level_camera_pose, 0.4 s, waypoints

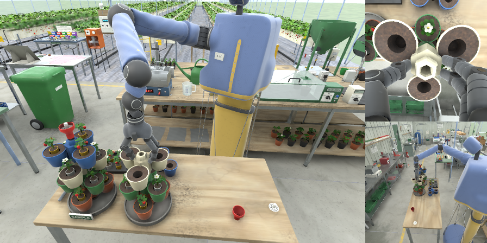R -170 565 602, 1 100 0, 100 -1 -6, 56, tips 0 -40 176, 15 39 178, -15 39 178. Base. Camera 895, 0 54 84, 100 -1 0
R458641401501600500600499494056t500500500i500500500m500500500 B500500500

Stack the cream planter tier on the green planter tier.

R458649401500600500600499494041t500524493i500480495m500480495
